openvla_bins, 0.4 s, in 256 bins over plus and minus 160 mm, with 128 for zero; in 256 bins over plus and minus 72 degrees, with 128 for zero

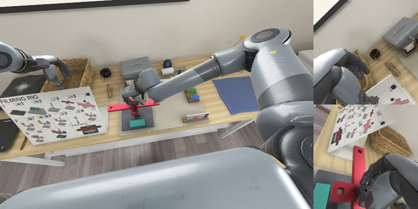R -131 -8 632, 1 53 85, -96 -23 16, 19, tips 15 27 123, 25 62 125, 6 64 125, -14 43 57. L -375 -101 468, 0 53 85, 17 84 -52, 49, tips 17 -14 123, 27 -80 125, 6 -80 125, -13 -40 67. Base. Head -10 58. Camera 704, 0 -52 -85

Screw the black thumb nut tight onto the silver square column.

128 127 128 128 135 139 11 129 129 128 128 128 128 128 128 128 128 128 128 128 128 128 128 128 128 132 128 128 128 128 128 128 128 128 128 128 128 128 128 128 128 128 128
